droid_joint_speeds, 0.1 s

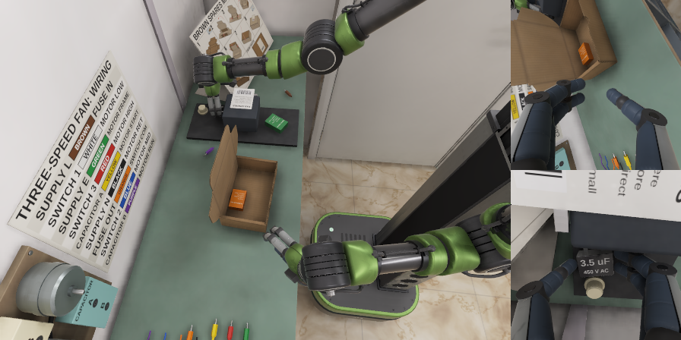R joints 3 39 39 -41 -72 -93, 687 -325 899, 0 0 -100, -18 98 0, 52, tips 0 -36 146, 12 33 147, -12 33 147. L joints 16 -17 123 11 -101 -57, 427 200 988, 55 -55 -63, -47 42 -78, 29, tips 0 24 145, 12 -23 146, -12 -23 147. Torso joints 756. Base. Camera 425 430 1706, 9 -52 -85, -99 -12 -4

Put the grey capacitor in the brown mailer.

[0.00, 0.00, 0.00, 0.00, 0.00, 0.00, 0.74, 0.000, 0.015, 0.000, 0.000, -0.013, 0.000, 0.000, -0.013, 0.000, 0.00, 0.00, 0.00, 0.00, 0.00, 0.00, 0.77, 0.000, 0.000, 0.000, 0.000, 0.000, 0.000, 0.000, 0.000, 0.000, 0.000, 0.000, 0.000, 0.00]
